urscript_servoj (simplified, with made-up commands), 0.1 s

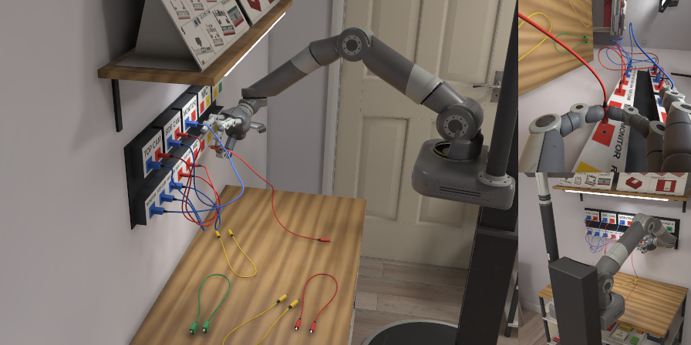R joints 7 55 7 74 -84 -87 77, 752 231 1096, 8 94 -34, -3 34 94, 3, tips 0 -13 156, 30 99 174, 0 13 159, -30 74 178. Torso joints 826. Base. Camera -7 1846 1852, 32 -85 -42, -93 -36 1
servoj([0.1223, 0.9583, 0.1308, 1.2879, -1.4723, -1.5103, 1.3381])
rq_move(250)
set_thumb([0.000, -0.013, 0.156])
set_index([0.030, 0.099, 0.174])
set_middle([0.000, 0.013, 0.159])
set_ring([-0.030, 0.074, 0.178])
set_torso([0.826])
set_base([0.000, 0.000, 0.0000])

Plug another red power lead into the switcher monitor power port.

servoj([0.1167, 0.9847, 0.1316, 1.2367, -1.4759, -1.5122, 1.3642])
rq_move(255)
set_thumb([0.000, 0.004, 0.145])
set_index([0.030, 0.100, 0.174])
set_middle([0.000, -0.015, 0.141])
set_base([0.000, 0.000, 0.0004])
